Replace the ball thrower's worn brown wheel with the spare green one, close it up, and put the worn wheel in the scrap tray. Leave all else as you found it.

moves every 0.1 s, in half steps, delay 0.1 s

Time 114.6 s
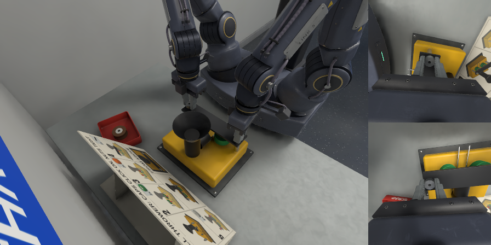C549 R497634384501600500563500422023e481527444 L535633348500600500431500428023e579516374

R500498500500614502500 L503498504502616500500
R500498502500612502500 L505498503502614500500
R500498502500612500500 L505498503500614500500
R500498502500612500500 L505498505500614500500
R500498502500614502500 L505498505500614500500
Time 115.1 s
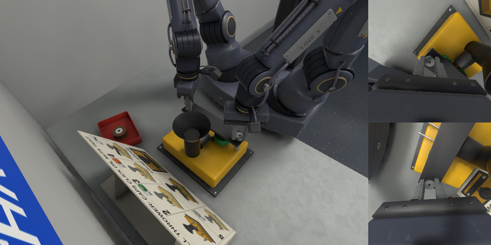C549 R497634384500600500464500407023e487523442 L534633348499600500403500524023e584516365

R501498504500612502500 L507498505500614498500
R501498504500612500500 L506498503500614498500
R501498504500614500500 L506498503500616498500
R501498504502614500500 L506498503500614498500
R503498504502612500500 L508498503500614498500
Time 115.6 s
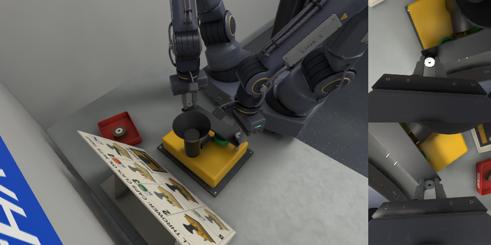C549 R497634384500600500401500485023e493521441 L534633348499600500472500596023e588517358

R503498504500614500500 L508498503500616498500
R503498504500614500500 L508498501500616498500
R503498504500614500500 L508498501500616498500
R505498503500614500500 L508498501498616498500
R505498503500612500500 L506498501498614500500
